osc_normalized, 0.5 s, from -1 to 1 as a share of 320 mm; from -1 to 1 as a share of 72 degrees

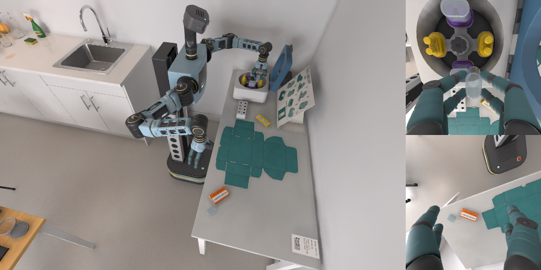R 218 -469 273, 0 0 -100, 34 94 0, 112, tips 19 -66 131, 19 66 131, -19 66 131, -19 -66 131. L 456 344 196, 0 -1 -100, 100 -1 0, 20, tips 18 19 130, 19 -18 130, -19 -18 131, -19 19 131. Base. Camera 358 -967 1094, -15 59 -79, 97 24 -1

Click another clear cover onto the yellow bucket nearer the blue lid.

[0.002, -0.007, -0.003, 0.000, 0.000, 0.000, -1.00, 0.000, 0.000, 0.000, 0.000, 0.000, 0.000, 0.000, 0.000, 0.000, 0.000, 0.000, 0.000, 0.002, -0.006, 0.001, 0.000, 0.000, 0.000, 0.90, 0.000, 0.000, 0.000, 0.000, 0.000, 0.000, 0.000, 0.000, 0.000, 0.000, 0.000, 0.000, -0.008, 0.028, 0.014]
